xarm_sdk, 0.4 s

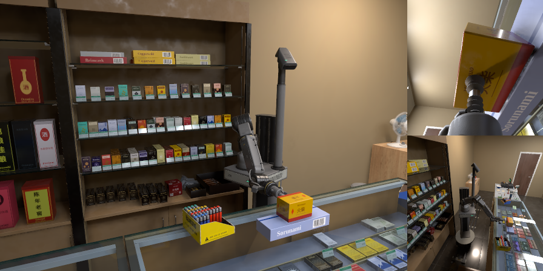R 510 556 1098, 32 95 -2, 40 -15 -90, 0. Base. Camera 1416 1058 1555, -66 -73 -19, -74 67 -1
arm.set_servo_cartesian([510.4, 555.5, 1098.2, -91.1, -25.2, -18.3])
arm.set_gripper_position(0)
base.move(0.0, 0.0, 0.0)

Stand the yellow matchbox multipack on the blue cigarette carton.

arm.set_servo_cartesian([510.3, 555.5, 1097.0, -91.1, -25.2, -18.4])
arm.set_gripper_position(850)
